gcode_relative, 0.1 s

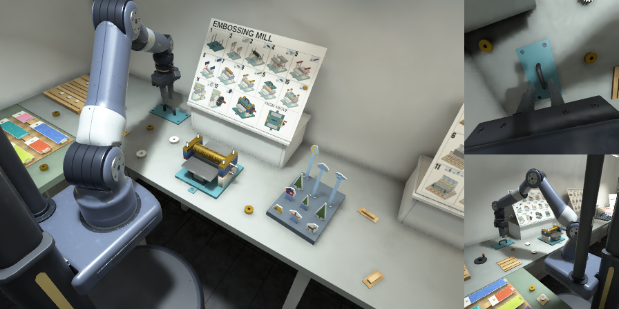R 554 229 67, 0 0 -100, -100 -2 0, 27. Base. Camera -202 -535 702, 65 38 -66, 54 -84 5

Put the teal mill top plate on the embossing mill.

G91 G1 X0.1 Y0.1 Z-3.7
